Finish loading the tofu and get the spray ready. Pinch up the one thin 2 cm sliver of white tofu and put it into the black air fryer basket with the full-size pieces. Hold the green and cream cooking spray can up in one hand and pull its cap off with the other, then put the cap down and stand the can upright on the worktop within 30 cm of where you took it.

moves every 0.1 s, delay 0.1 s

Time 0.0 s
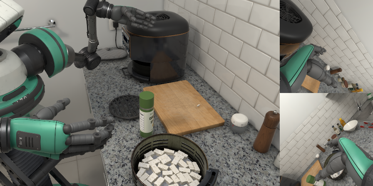C534 R471573343552522582584505446096t515488623i521606624m504606625r487607622l472604602e372629310 L503568482571517431435478427096t515512623i521394624m504394625r487393622l472396602e433633528

hold
Lm500502500
Li498500500m500519499r500511501l500502501
Li496500500m500544485r500542494l502524507
Li495500500m502554462r502563467l506554496
Lm502539457r503549448l507560467
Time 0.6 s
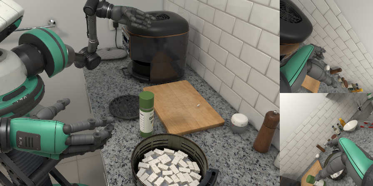C534 R471573343552522582584505446096t515488623i521606624m504606625r487607622l472604602e372629310 L503568482571517431435478427079t515512623i517394624m504441607r488440612l475426609e433633528

Li498500500m502516471l504536455
Ll501509467
Lm500501494l500499486
Li500501500m500500495r500499495l501499494
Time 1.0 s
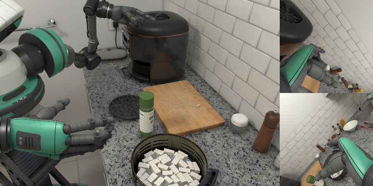C534 R471573343552522582584505446096t515488623i521606624m504606625r487607622l472604602e372629310 L503568482571517431435478427071t515512623i515395624m506457578r490461570l478462563e433633528

L505507502499499500500t500494502i500506502
L513519505498498500500t500489501i500511501
L522532508497496500500t500489501i500515498
L529540509497494500500t500490499i500511495
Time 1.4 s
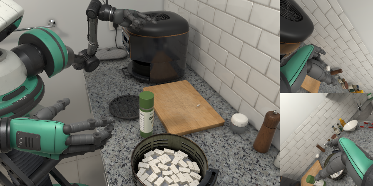C534 R471573343552522582584505446096t515488623i521606624m504606625r487607622l472604602e372629310 L508575484573515433437477426054t515502625i515408625m506457574r490460566l479461560e429638526

L533544508496492500500t500491495i500510488e478521490
L535544505496491501500t500489489i501511485e482514494
L536543502497491503500t500489484i501511489e491507497
L537542499497490504500t501490487i501510495e502501498
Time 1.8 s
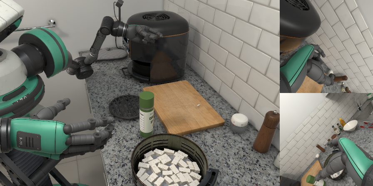C534 R471573343552522582584505446096t515488623i521606624m504606625r487607622l472604602e372629310 L522592486579514441446472421032t516488614i516423609m506457574r490460566l479461560e423645523

L538542496498489506500t501489493i501509499e512495501
L539541493499488508500t501490497e521489502
L538538490500488510500t500492499e530482503
L536535487501488511500t500495498i501508497m500500499r500500499l500500499e537477502
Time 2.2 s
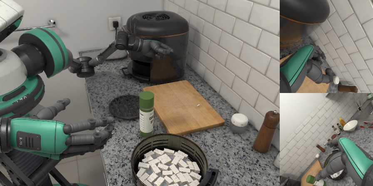C534 R472573343552522582584505446096t515488623i521606624m504606625r487607622l472604602e372629310 L538609484586521454462466414016t517475606i517432608m506457574r490460566l479461560e430641523

L534534485503488513500t500504500i500502500m500499500r499500500l499500500
L532531484504488514500t501500500m500500501r500499500l500500501
L529528485504489515500t501498501m500500501r500500501l500500501
L525526484505489516500
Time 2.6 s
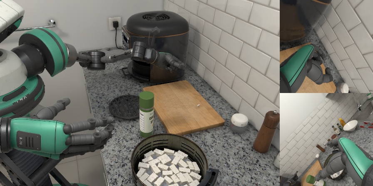C534 R472573343552522582584505445096t515488623i521606624m504606625r487607622l472604602e372629310 L551622480588538470483466408013t517474606i517434608m506457574r490460566l479461560e447632520

L523525483506490517500t500493498i501508497m500500499r500500499l500500499
L521523481506491516500t500499500i500500499m500499500r500500499
L519522481506491516500i500498500m500500501
L517521482506491516500m500500501l501500500
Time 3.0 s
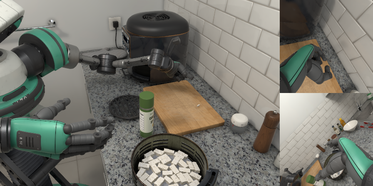C534 R472573343552522582584505446096t515488623i521606624m504606625r487607622l472604602e372629310 L559633474580559486505471404010t518471606i518436607m506456574r490460566l478461559e461632504

L516521483506491516500
L514522483506492516500
L512523483506492517500
L510524484506492517500
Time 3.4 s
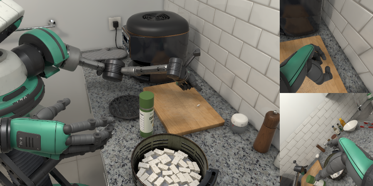C534 R472573343552522582584505445096t515488623i521606624m504606625r487607622l472604602e372629310 L564643468564576500522482404011t518472606i518434607m506457575r490460566l479461559e470628485

L508524485507492516500
L507525486507492515500
L504524487505493513500
L501524488504495510500
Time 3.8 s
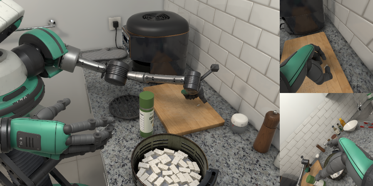C534 R472573343552522582584505445096t515488623i521606624m504606625r487607622l472604602e372629310 L566653463546588513534496406011t518472606i518434607m506457575r490460566l479461559e475619465

R499499500 L499518492502497506500
L499510497
hold
L500501501500500500500
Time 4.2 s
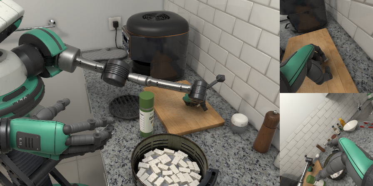C534 R471573342552522582584505446096t515488623i521606624m504606625r487607622l472604602e372629309 L566658461541590516537500407011t518472606i518434607m506457575r490460566l479461559e475615457

L500500501
hold
hold
L499501502
L499502504
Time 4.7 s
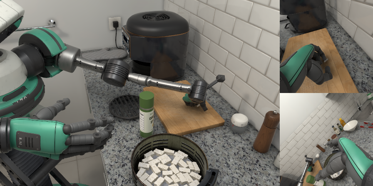C534 R471573342552522582584505446096t515488623i521606624m504606625r487607622l472604602e372629309 L566658461541590516537500407011t518472606i518434607m506457575r490460566l479461559e475615457

L499503506
L499502505
L499503505
L499503505
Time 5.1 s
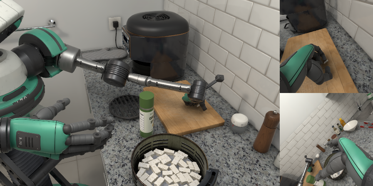C534 R471573343552522582584505446096t515488623i521606624m504606625r487607622l472604602e372629309 L565659463541590516537500407011t518472606i518434607m506457575r490460566l479461559e475617459

L499503505
L499502505
L499503504
L498504503
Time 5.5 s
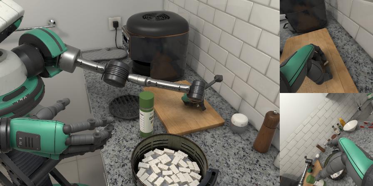C534 R471573343552522582584505446096t515488623i521606624m504606625r487607622l472604602e372629309 L565660465541590516537500407011t518472606i518434607m506457575r490460566l479461559e475619461

L498504502
L499504502
L499504503
L499505503
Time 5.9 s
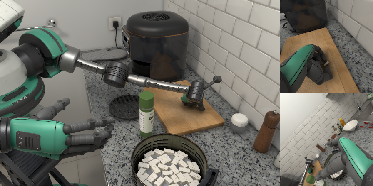C534 R471573343552522582584505446096t515488623i521606624m504606625r487607622l472604602e372629309 L565662465541590516537500407011t518472606i518434607m506457575r490460566l479461559e475620462

L499504502
L500500500
hold
Lt499500500
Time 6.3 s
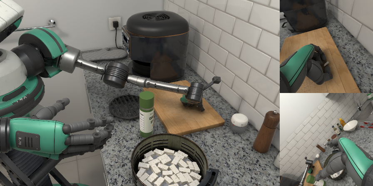C534 R471573342552522582584505446096t515488623i521606624m504606625r487607622l472604602e372629309 L564663466541590516537500407011t518472606i518434607m506457575r490460566l479461559e475621463

hold
hold
hold
hold
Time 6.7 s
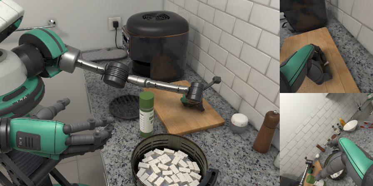C534 R471573343552522582584505446096t515488623i521606624m504606625r487607622l472604602e372629309 L565663466541590516537500407011t518472606i518434607m506457575r490460566l479461559e475620463

hold
hold
hold
Lt500495500i500504500
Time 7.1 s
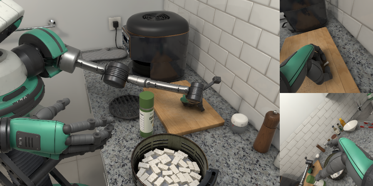C534 R471573343552522582584505446096t515488623i521606624m504606625r487607622l472604602e372629309 L565663466541590516537500407011t517471606i518434607m506457575r490460566l479461559e475620463

hold
Li500504500
Li501504500
Li501504500
